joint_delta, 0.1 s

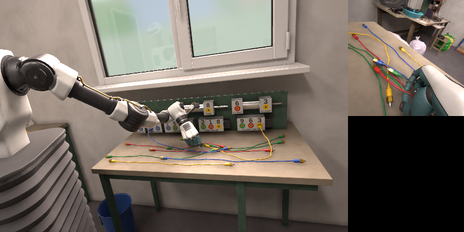R joints 15 46 50 14 -102 161, 219 -708 20, -2 -34 -94, -100 3 1, 0, tips 17 37 106, 19 56 108, 6 45 64, -10 42 57, -22 41 52. Torso joints 335. Base. Camera -681 -501 478, 95 -10 -29, -15 -98 -14

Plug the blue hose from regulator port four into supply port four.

R485515546501490470500t501509496i502491495m500499505r500500504l501499503 B500500500
